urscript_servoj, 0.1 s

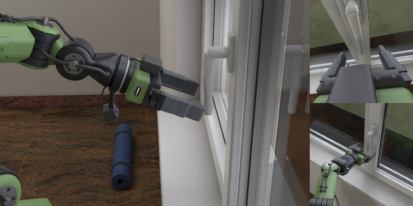R joints -45 -18 -20 131 32 -2 8, 415 -5 1379, 92 -11 -37, -12 -99 0, 93. Torso joints 342. Camera 234 -830 1786, 12 89 -44, 99 -14 -1
servoj([-0.7798, -0.3152, -0.3474, 2.2888, 0.5633, -0.0330, 0.1343])
rq_move(2)
set_torso([0.342])

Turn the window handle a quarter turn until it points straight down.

servoj([-0.8046, -0.4462, -0.1707, 2.3961, 0.7367, 0.0539, 0.2112])
rq_move(1)
